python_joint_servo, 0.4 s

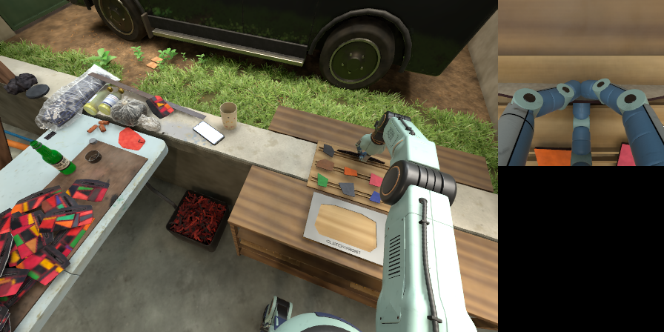R joints -1 81 30 1 51 116, 745 13 35, 22 1 -97, -43 -90 -11, 1, tips 0 -7 146, 6 3 146, -10 6 147. Torso joints 307. Base. Camera 33 239 808, 49 22 -84, 42 -91 0
arm.servo_j([-0.013, 1.420, 0.518, 0.014, 0.882, 2.031])
arm.gripper.move(0.001)
arm.move_thumb(0.000, -0.007, 0.146)
arm.move_index(0.006, 0.003, 0.146)
arm.move_middle(-0.010, 0.006, 0.147)
torso.move(0.307)
base.move(0.000, 0.000, 0.000)

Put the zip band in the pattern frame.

arm.servo_j([-0.015, 1.367, 0.582, 0.012, 0.883, 2.033])
arm.gripper.move(0.000)
arm.move_thumb(0.000, 0.001, 0.142)
arm.move_index(-0.004, -0.002, 0.140)
arm.move_middle(0.002, -0.001, 0.140)
